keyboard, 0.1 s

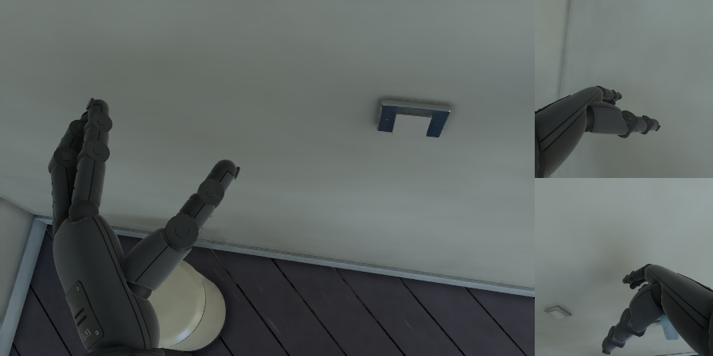R 474 582 127, -79 52 32, 44 12 89, 96, tips 17 -13 122, 29 106 124, 6 107 125, -18 107 121. L -121 406 138, 35 51 79, 72 39 -58, 85, tips 64 -21 119, 31 -121 116, 6 -123 121, -19 -115 118. Camera 1897, -10 94 32, 99 11 0

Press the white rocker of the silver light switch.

L> x54 thumb -10 -14 -9 middle 0 -5 -4 ring 0 -3 -3
